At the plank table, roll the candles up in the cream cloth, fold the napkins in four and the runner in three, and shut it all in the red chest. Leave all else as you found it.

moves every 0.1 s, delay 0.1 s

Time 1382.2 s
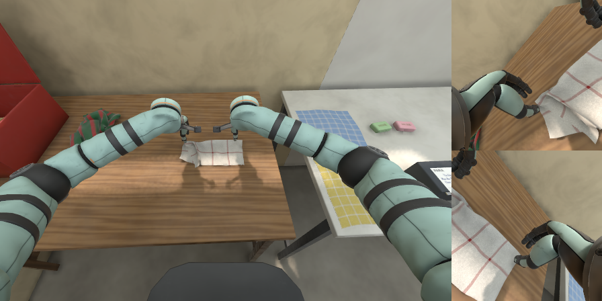C552 R509621363500600497494503600026t513520604i518559606m504559605e574579300 L464621361500600497505497400027t513480604i518441605m503441605e406581291 E500546

R501496491 L499496492
hold
hold
R500498499
L501498498
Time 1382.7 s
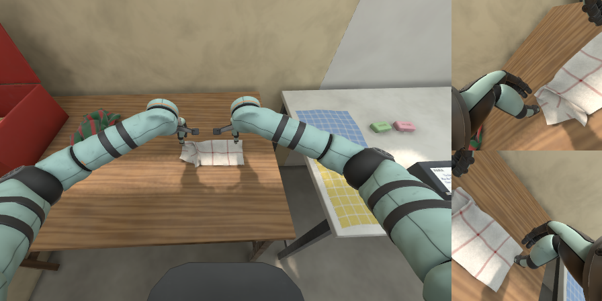C552 R510620360500600496494504600026t513520604i518559606m504559605e575579300 L464620358500600495505495400027t513480604i518441605m503441605e405581291 E500546

hold
R501501499t500494500i500505500m500505500 L501500498500501500500t500495500i500505500m500505500
R502504499t500489500i500511500m500511500 L503502496499504500500
R502507498501501500500t500484500i500516500m500515500 L505504494499506500500t500495500i500505500
R503510498502501500500t500482500i500517500m500517500 L505505493499507500500t500496500i500505500m500505500
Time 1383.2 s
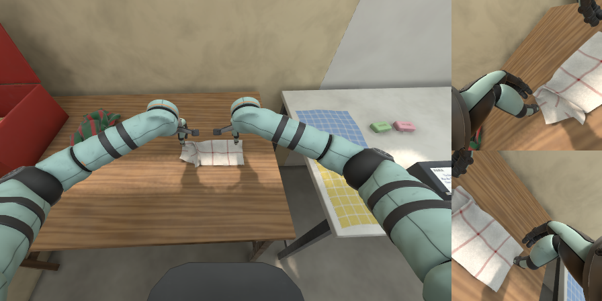C552 R510622360501600496495504600040t513514605i518566606m504566605e575580299 L465621357500600494501494400019t513477604i518445605m503445605e405582290 E500546

R504511498 L506506492499508500500t500496500i500505500m500505500
R505511498501500500500 L506507491499509500500t500496500i500505500m500505500
R504512498502500500500 L506507491499509500500t500496500i500504500m500505500
R504511499 L506506492499508500500i500501500m500501500
R503511499 L506507492498508500500t500494498i499505498m501502499
